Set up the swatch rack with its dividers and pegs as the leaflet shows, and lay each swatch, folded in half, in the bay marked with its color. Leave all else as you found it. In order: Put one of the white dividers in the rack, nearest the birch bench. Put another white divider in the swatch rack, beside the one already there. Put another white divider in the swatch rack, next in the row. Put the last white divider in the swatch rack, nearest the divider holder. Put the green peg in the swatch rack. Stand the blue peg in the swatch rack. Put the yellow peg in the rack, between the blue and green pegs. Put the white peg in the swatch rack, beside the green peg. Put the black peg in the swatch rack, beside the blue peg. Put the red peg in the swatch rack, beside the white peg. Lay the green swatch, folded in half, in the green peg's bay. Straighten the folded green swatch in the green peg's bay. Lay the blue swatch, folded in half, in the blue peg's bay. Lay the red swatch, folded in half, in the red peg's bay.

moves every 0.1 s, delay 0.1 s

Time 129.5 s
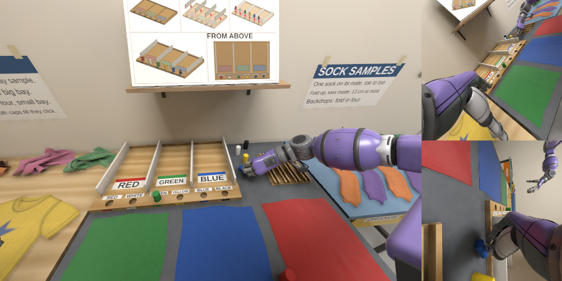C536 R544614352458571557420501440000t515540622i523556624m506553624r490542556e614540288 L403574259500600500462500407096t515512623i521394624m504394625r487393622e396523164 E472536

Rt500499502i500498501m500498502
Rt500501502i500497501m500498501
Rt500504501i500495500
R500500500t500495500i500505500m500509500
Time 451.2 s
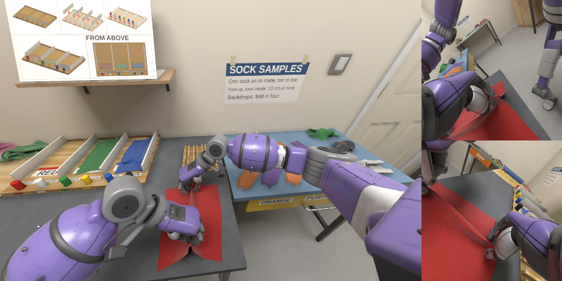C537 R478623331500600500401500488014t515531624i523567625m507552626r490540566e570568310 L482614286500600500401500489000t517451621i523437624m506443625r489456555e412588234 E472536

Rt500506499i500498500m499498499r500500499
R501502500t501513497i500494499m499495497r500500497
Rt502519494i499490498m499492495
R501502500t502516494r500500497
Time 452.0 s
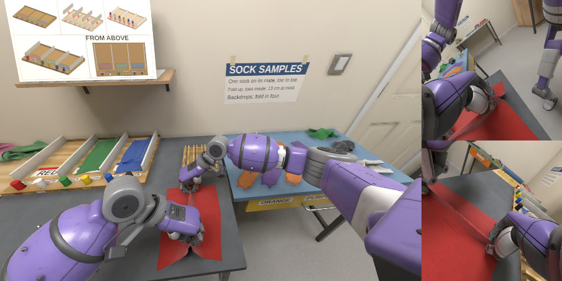C537 R478623331500600500401500488000t518540623i522558623m507549625r490540561e570568310 L482614286500600500401500489000t517451621i523437624m506443625r489456555e412588234 E472536

R501503499t499514495i500497499
R501503499m497491496r500501497
hold
Rm497490495r500501498
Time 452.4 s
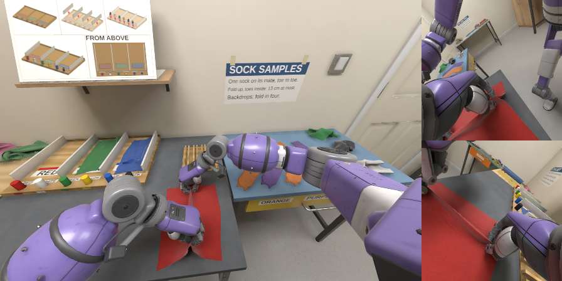C537 R478623331500600500401500488000t518540623i523557623m507549625r490541557e570568310 L482614286500600500401500489000t517451621i523437624m506443625r489456555e412588234 E472536

hold
Rr500502499
hold
R501501501
R501494501500501500500 L500497500
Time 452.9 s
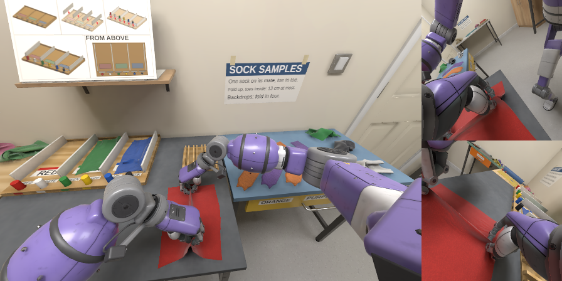C537 R478624330500600500401500488000t518543622i523557623m503546624r490543556e570568310 L482614286500600500401500489000t517451621i523437624m506443625r489456555e412588234 E472536

R501486501500501501500 L500493500501500500500
R500481500m502494497 L500491500
R499481500501500502500 L499492500501500500500
R500481500503500504500 L500490500502500500500
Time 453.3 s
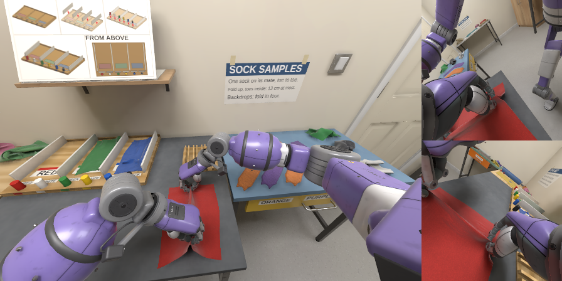C537 R479619331499600500401499489000t519544622i523558623m503545624r490544555e572567310 L482611286500600501401500488000t517451621i523437624m506443625r489456555e412587234 E472536

R501481500504500506500 L500488500503500500500
R501481499504499507500 L500487500503500500500
R500480499504499507500 L499486500503500500500
R500481499504499507500 L499486500503500500500
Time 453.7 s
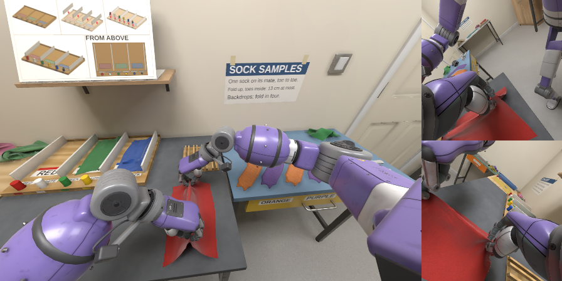C537 R478610331491599506401492488000t519544622i523558623m505545624r490544555e576564309 L482606286500600505401500489000t517451621i523437624m506443625r489456555e411585235 E472536

R501482500504500508500 L500487499502500501500
R501481500505499508500 L500485499503500501500
R501480499505498508500 L500483500503500500500
R500481499505499508500 L499482500503500500500
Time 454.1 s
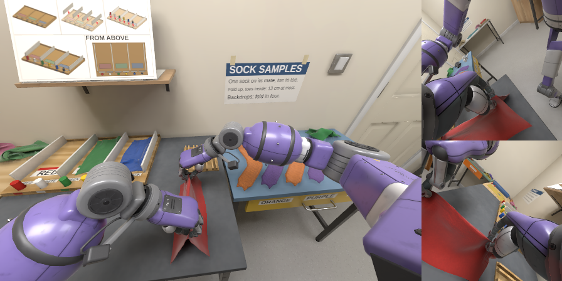C537 R478602331480597512403481486000t519544622i523558623m505545624r490544555e581562307 L482600286499600509401500489000t517451621i523437624m506443625r489456555e410583236 E472536

R500481500505499508500 L499481500503500500500
R501480500505498508500 L499481499503500500500
R500480499505498508500 L499481499
R500483499505498507500e509492497 L500483499502500501500
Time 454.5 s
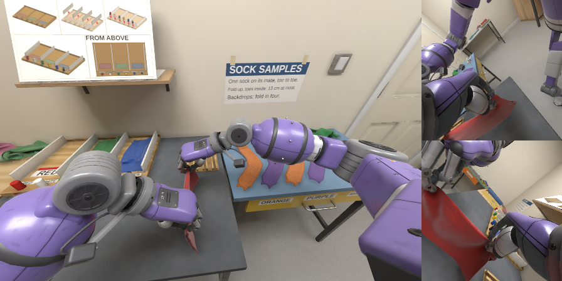C537 R478592331467593519406471482000t519544622i523558623m505545624r490544555e586560305 L481592286499599514401500488000t517451621i523437624m506443624r489456555e409580239 E472536

R500484499504498507500 L500484500503500501500
R501484500504498506500 L499484500
R500485500504498506500 L499484500502500500500
R500485500504498507500 L500484500502500500500
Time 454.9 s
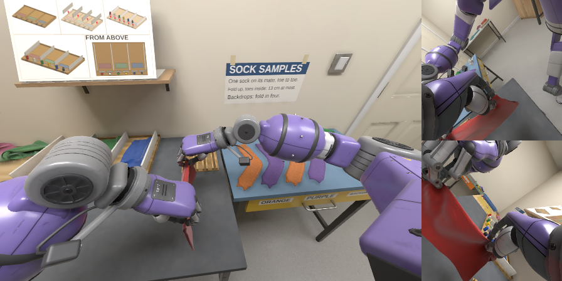C537 R478585331458587524410463477000t519544622i523558623m505545624r490544555e589557304 L481584286498598517401500488000t517451621i523437624m506443624r489456555e408576242 E472536

R500486499504498506500 L500485500502500500500
R500491500502499504500 L499490500
hold
hold
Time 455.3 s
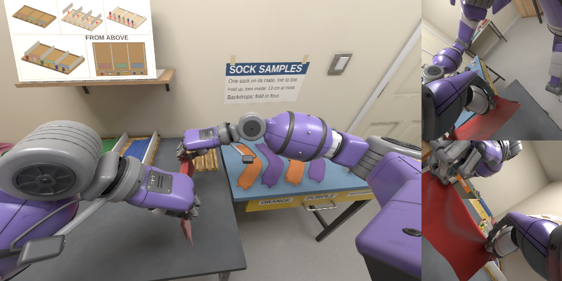C537 R477579331450582527414457473000t519544622i523558623m505545624r490544555e591556303 L481578286498598520401500488000t517451621i523437624m506443624r489456555e408573244 E472536

R500500500
hold
hold
hold
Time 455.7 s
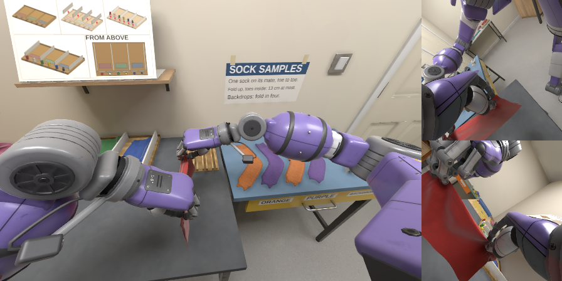C537 R477579331450582527414456473000t519544622i523558623m505545624r490544555e591556303 L481578286498598520401500488000t517451621i523437624m506443624r489456555e408573244 E472536

L500500500501500500500
hold
hold
hold
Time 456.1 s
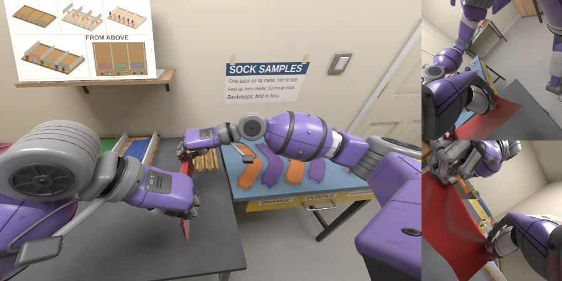C537 R477579331450582527414456473000t519544622i523558623m505545624r490544555e591556303 L481578286498598521401500488000t517451621i523437624m506443624r489456555e408573244 E472536

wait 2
B501501500
B502504500
B504507500
B506509500
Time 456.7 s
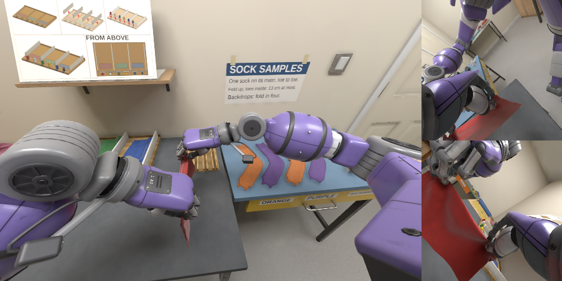C537 R477579331450582527414456473000t519544622i523558623m505545624r490544555e591556303 L480578286497598521401500488000t517451621i523437624m506443624r489456555e407573243 E472536

B507512500
B509514500
B511517500
B512520500
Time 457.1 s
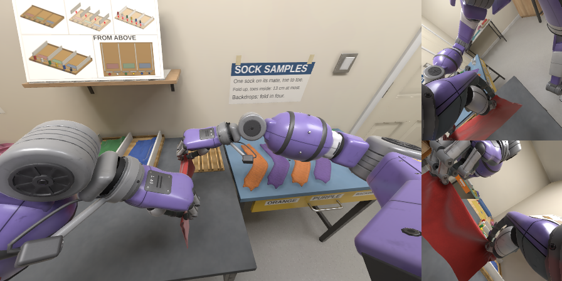C536 R481578329450582528414456474000t519544622i523558623m505545624r490544555e595555299 L484577284498598521401500490000t517451621i523437624m506443624r489456555e411572242 E472536

B513522500
B515524500
B516526500
B517528500
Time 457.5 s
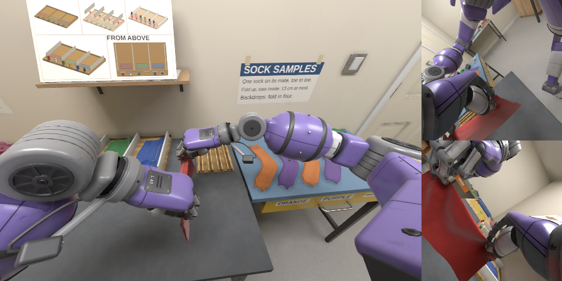C535 R477576333450582528414456475000t519544622i523558623m505545624r490544555e592553303 L480575288498598521400500490000t517451621i523437624m506443624r489456555e407570247 E472536

B518530500
B520531500
B521533500
B522535500
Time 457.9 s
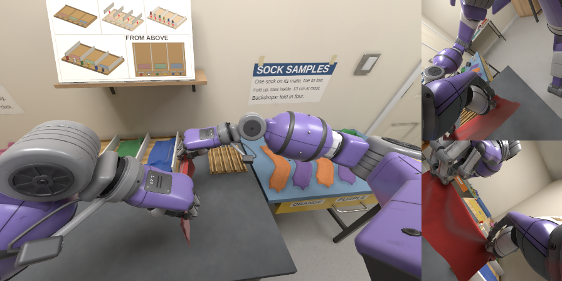C536 R479577335450582528414456474000t519544622i523558623m505545624r490544555e595554305 L482576290498598521401500489000t517451621i523437624m506443624r489456555e410571248 E472536

B522536499
L500500499 B523537499
B523538500
B524539500
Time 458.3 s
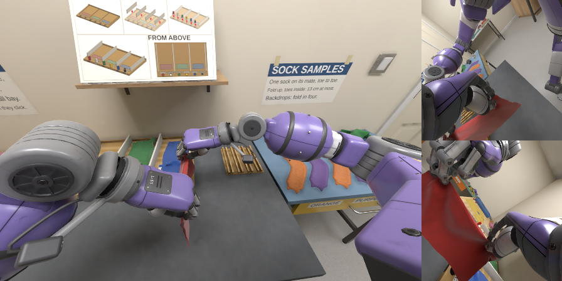C536 R478576330450582527414456473000t519544622i523558623m505545624r490544555e594554301 L482575285498598521401500488000t517451621i523437624m506443624r489456555e410570243 E472536

B524540500
B524539500
B525540500
B525539500
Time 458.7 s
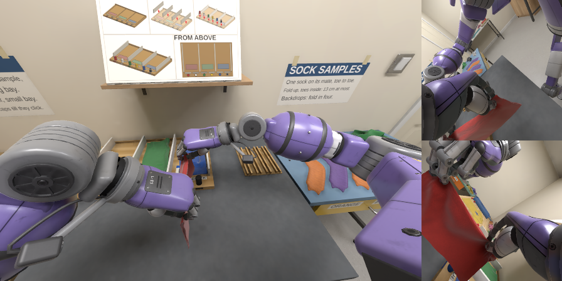C536 R477577338450582528414456474000t519544622i523558623m505545624r490544555e593554309 L480576293498598521401500489000t517451621i523437624m506443624r489456555e409571252 E472536

B524539500
B524540500
B523538500
B523537500
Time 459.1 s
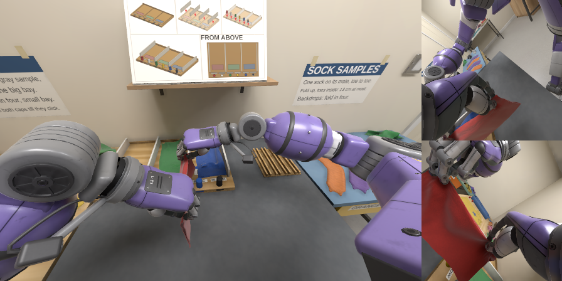C536 R477576332450582528414456474000t519544622i523558623m505545624r490544555e594553303 L481575287498598521401500489000t517451621i523437624m506443624r489456555e409570246 E472536

B523537500
B522535500
B521535500
B520533499
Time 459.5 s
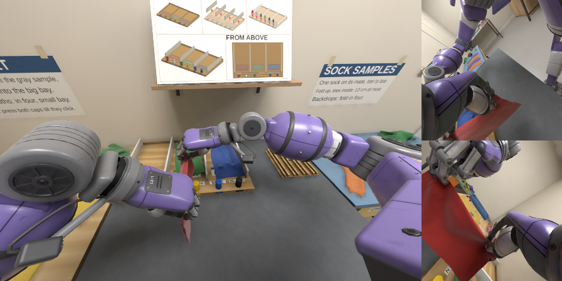C536 R478575335450582528414456475000t519544622i523558623m505545624r490544555e594553305 L481575290498598521401500490000t517451621i523437624m506443624r489456555e410569249 E472536

B520531499
B519530500
B517528500
B515525500
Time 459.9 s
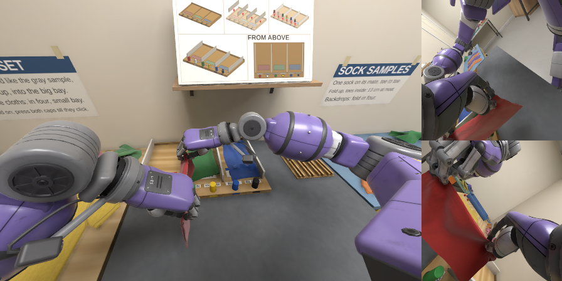C536 R476579335450582528414456475000t519544622i523558623m505545624r490544555e592556304 L479578290498598521400500490000t517451621i523437624m506443624r489456555e407573249 E472536

B514523500
B513522500
B512519500
B511517500
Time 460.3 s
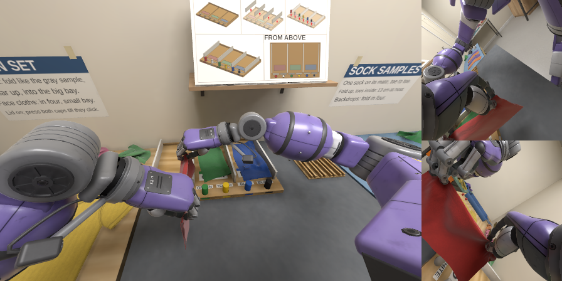C536 R480575333450582527414456474000t519544622i523558623m505545624r490544555e595552305 L483574288498598521401500488000t517451621i523437624m506443624r489456555e411569246 E472536

B509514500
B507512500
B505509500
B504506500
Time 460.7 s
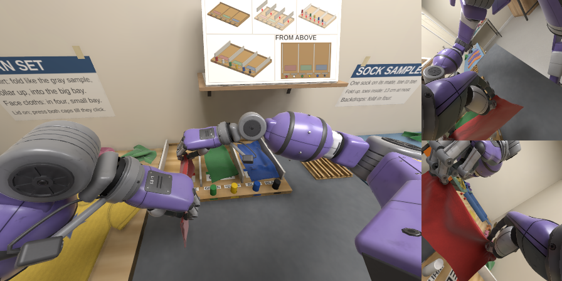C536 R477578334450582527414456473000t519544622i523558623m505545624r490544555e592555306 L481577289498598521401500488000t517451621i523437624m506443624r489456555e408572246 E472536

B502503500
hold
hold
hold
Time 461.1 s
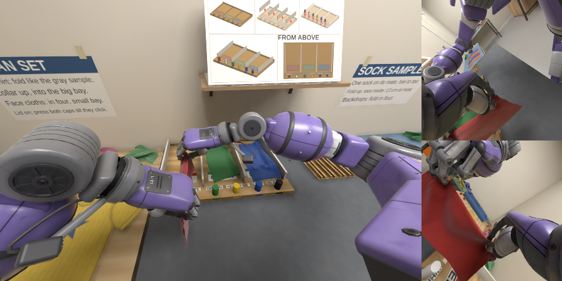C536 R481575335450582528414456475000t519544622i523558623m505545624r490544555e594552305 L484574290498598521401500490000t517451621i523437624m506443624r489456555e410569249 E472536

hold
hold
hold
hold
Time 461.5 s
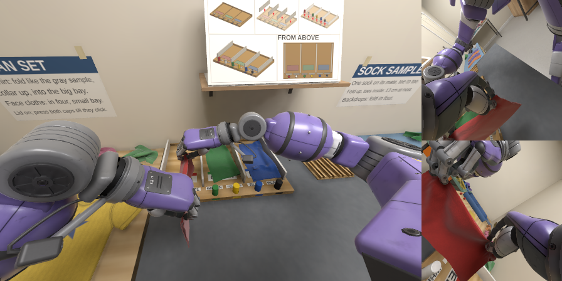C536 R481575335450582528414456474000t519544622i523558623m505545624r490544555e594552305 L484574290498598521401500490000t517451621i523437624m506443624r489456555e410569249 E472536

hold
hold
hold
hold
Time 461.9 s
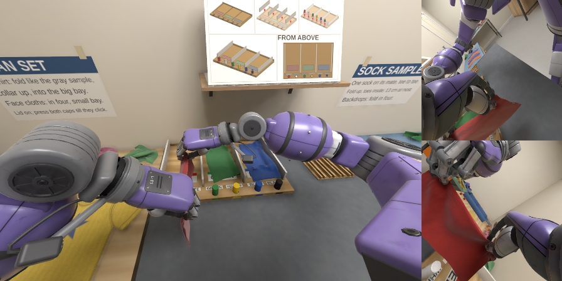C536 R481575335450582528414456475000t519544622i523558623m505545624r490544555e594552306 L484574290498598521401500490000t517451621i523437624m506443624r489456555e410569249 E472536

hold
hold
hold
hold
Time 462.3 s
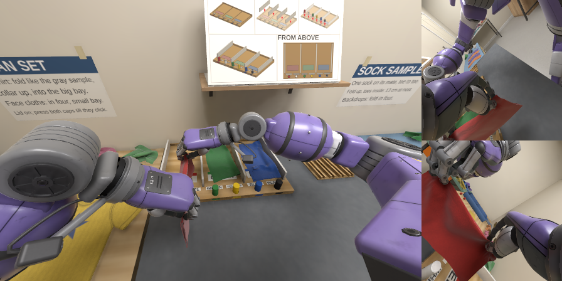C536 R481575335450582528414456474000t519544622i523558623m505545624r490544555e594552306 L484574290498598521401500490000t517451621i523437624m506443624r489456555e410569249 E472536

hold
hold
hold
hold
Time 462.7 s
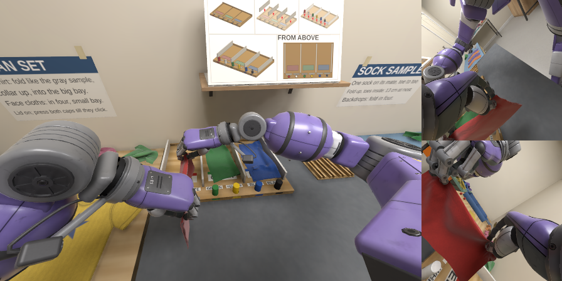C536 R481575335450582528414456474000t519544622i523558623m505545624r490544555e594552306 L484574290498598521401500490000t517451621i523437624m506443624r489456555e410569249 E472536

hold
R494500509500499502500 L494500509501500500500
R488500519501498503500 L489501519502500500500
R485500523501498503500 L487501523502500500500
R486500523501499504500 L487500523502500500500
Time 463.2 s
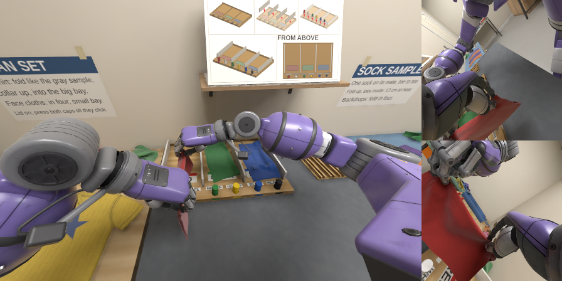C536 R477575341447580527416454473000t519544622i523558623m505545624r490544555e591555307 L481575296498597522401500490000t517451621i523437624m506444624r489456555e409568249 E472536

R487500522501499504500 L487500522503500500500
R486500523501498503500 L487501523503500501500
R482500525501499503500 L483501525502500501500
R477501527501499502500 L479500527502500500500
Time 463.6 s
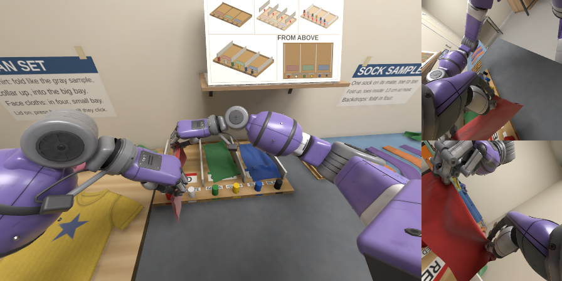C536 R471575351442577527419450470000t519544622i523558623m505545624r490544555e582560311 L475575306497597526401500490000t517451621i523437624m506444624r489456555e409567250 E472536

R476501527e468503512 L477500527
R476500528502500501500e466500512 L476500527502500501500
R476500528e466500510 L477500527503500501500
R476501527501500501500e464500509 L477500527
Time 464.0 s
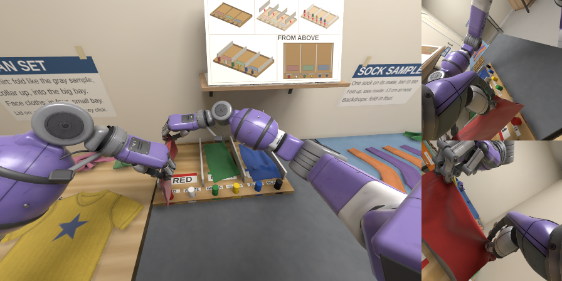C536 R460575363441576527420449468000t519544622i523558623m505545624r490544555e568563316 L465575318497596528400500490000t517451621i523437624m506444624r489456555e409564251 E472536

R476501527501500501500e462498507 L477500527502499500500
R477500527502500501500e462495505 L478500526502499500500
R480501523502501501500e466493505 L480500523
R482502520502501501500 L482501519502500501500
